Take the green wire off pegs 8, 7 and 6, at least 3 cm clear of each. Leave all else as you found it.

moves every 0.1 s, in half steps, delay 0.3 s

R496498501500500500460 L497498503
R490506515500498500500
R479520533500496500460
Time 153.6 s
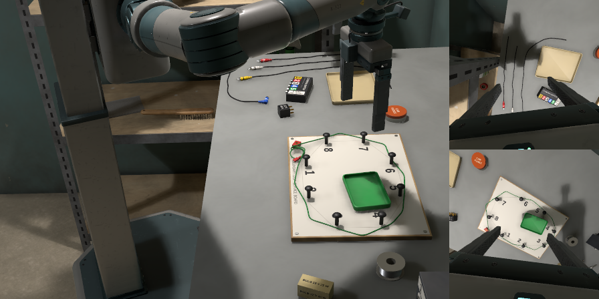C534 R560676531500600500530500405128e488609486 L561687677500600500530500405128e509631743

R467540561500492500500 L497498500
R454558585500488500483
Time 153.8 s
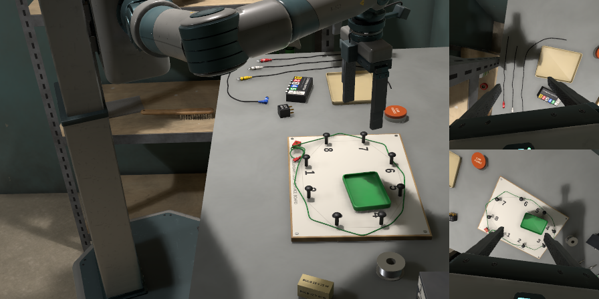C534 R560676531500600500530500405096e488609486 L561687677500600500530500405128e509631743

R446570600500486500500
R440576609501486499482
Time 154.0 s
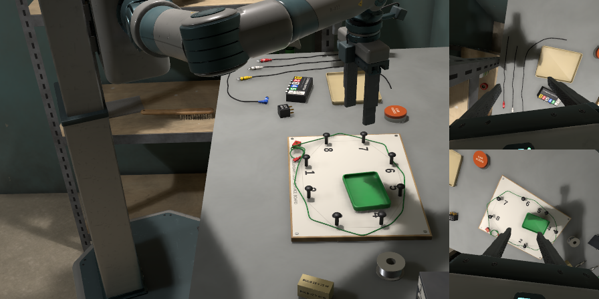C534 R559678534500600500532500405071e488609486 L561687677500600500530500405128e509631743

R440576611501486499500
R439576613501484499486
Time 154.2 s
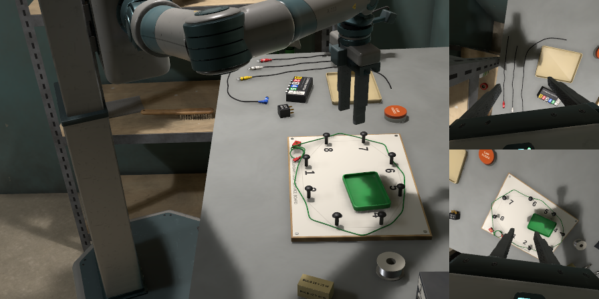C534 R555683541500600499535500406054e489609487 L561687677500600500530500405128e509631743

R440578609503484500500
R446582600503486500500
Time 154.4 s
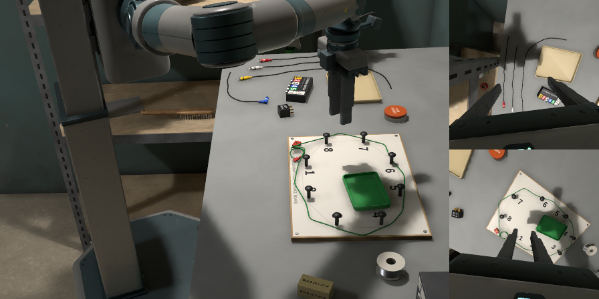C534 R550690550500600499538499408036e492607488 L561687677500600500531500405128e509631743

R458586578503490500500
R473588550
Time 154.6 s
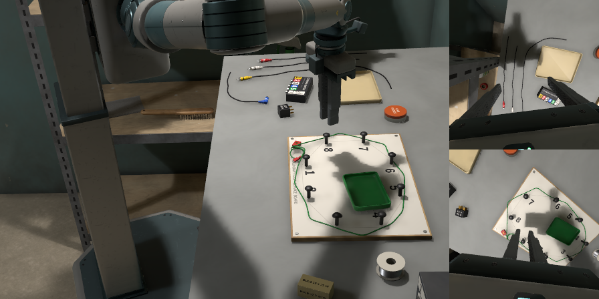C534 R546696558500600499542499409022e497604492 L561687676500600500531500405128e509631743

R485584525
R493572510
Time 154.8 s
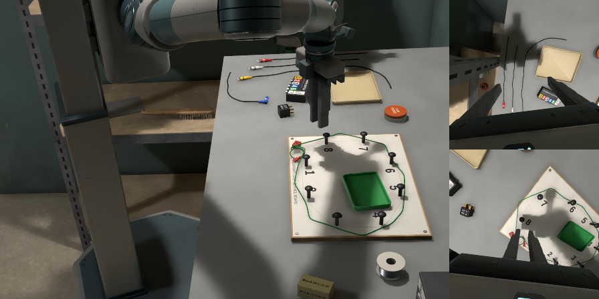C534 R541703566500600499546499411022e503600497 L561687677500600500530500405128e509631743

R496550504
R497526503
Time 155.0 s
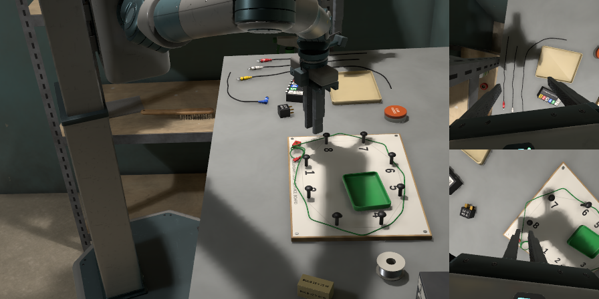C534 R539710570500600499547499412022e510599502 L561687677500600500531500405128e509631743

L497498503
hold
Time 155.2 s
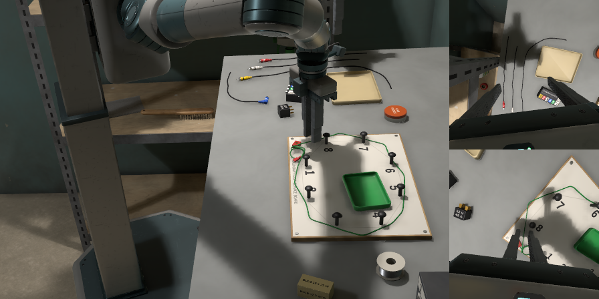C534 R539717571500600499547499412022e514602504 L561687676500600500530500405128e509631743

R497498500
hold
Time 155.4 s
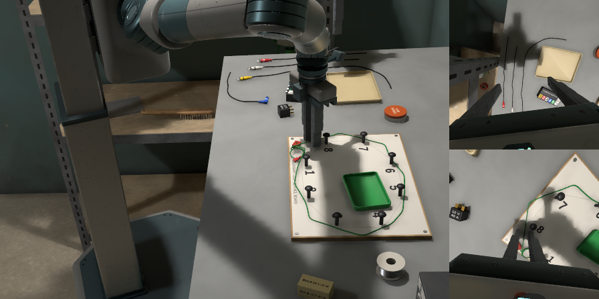C534 R539719571500600500547500412022e515603505 L561687676500600500530500405128e509631743

hold
hold
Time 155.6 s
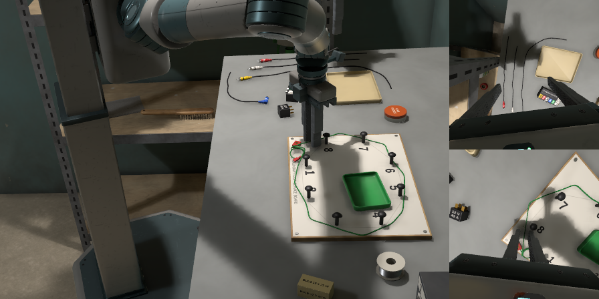C534 R539719571500600500547500412022e515603505 L561687677500600500530500405128e509631743

hold
R496496501
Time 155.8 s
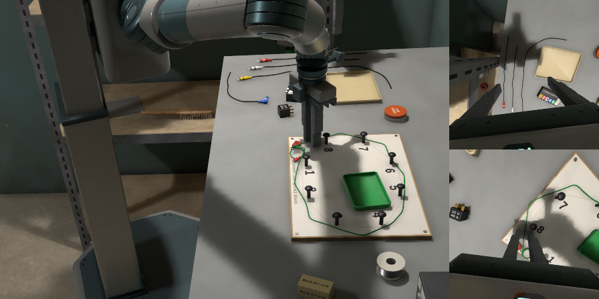C534 R539719571500600500547500412022e515603505 L561687677500600500531500405128e509631743

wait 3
R499498501500500500478
Re503504500
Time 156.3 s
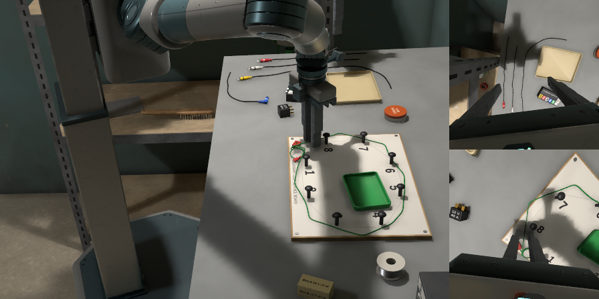C534 R539719571500600500547500412022e515603505 L561687677500600500530500405128e509631743

hold
hold
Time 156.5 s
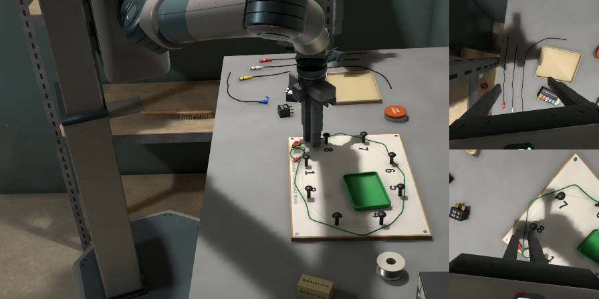C534 R539719571500600500547500412022e515603504 L561687677500600500530500405128e509631743

hold
R492496500
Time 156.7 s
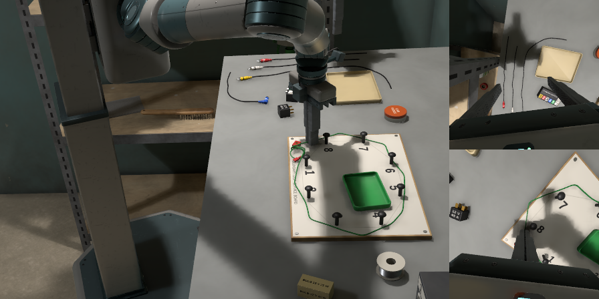C534 R539719571500600500547500412001e515603504 L561687677500600500530500405128e509631743

R483496497
R479488495
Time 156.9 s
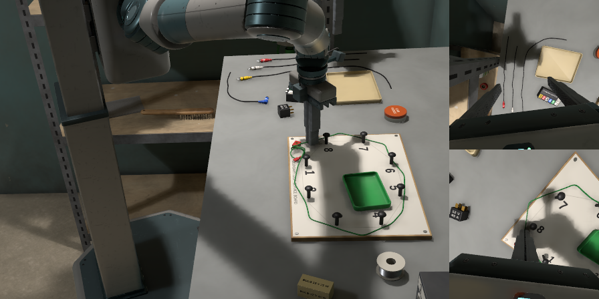C534 R539719571500600500547500412001e515604504 L561687677500600500530500405128e509631743

R480480494
R483460499
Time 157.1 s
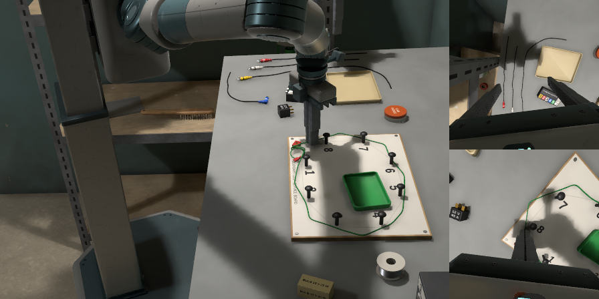C534 R539719571500600500547500412001e515604504 L561687677500600500530500405128e509631743

R484440507
R498422527
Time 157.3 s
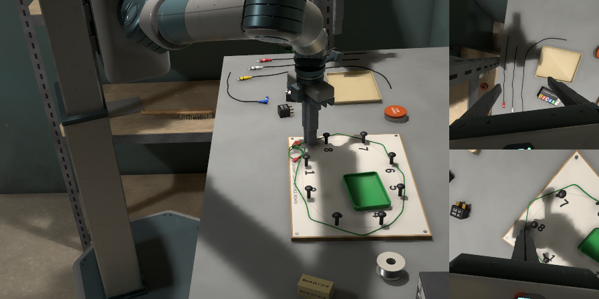C534 R537718570500600500547500412001e513604503 L561687677500600500530500405128e509631743

R520410550
R545408571
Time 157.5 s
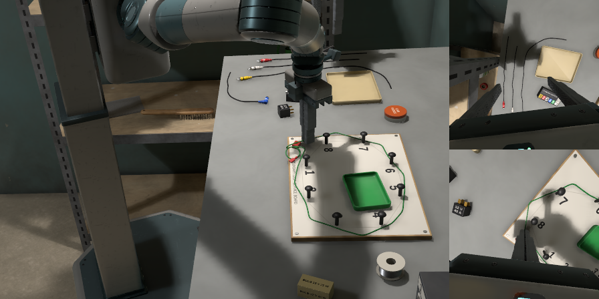C534 R536716570500600500547500412001e511604502 L561687677500600500530500405128e509631743

R565412584e548426586
R579416585
